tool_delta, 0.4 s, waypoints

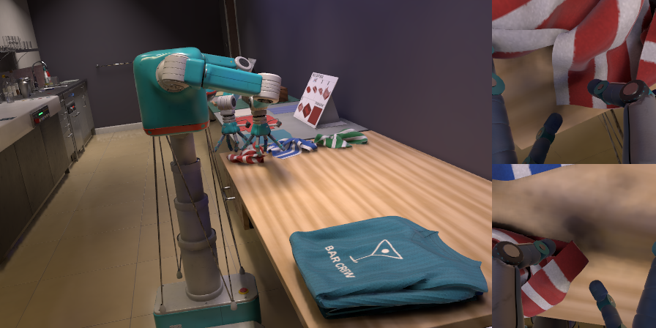R 18 501 1841, -1 100 1, -38 0 -92, 52, tips 0 -33 123, 96 0 109, 0 32 123, -93 0 111. L -113 512 1979, 3 100 -6, 45 -6 -89, 40, tips 0 27 123, 94 0 110, 0 -26 123, -95 0 110. Base. Camera 1357, -3 29 96, 99 11 0

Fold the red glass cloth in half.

R498498524500500500498t500501500i500500500m500499500r498500497 L501502524500500500501t500500501i503500497m500500500r499500498 B500500500
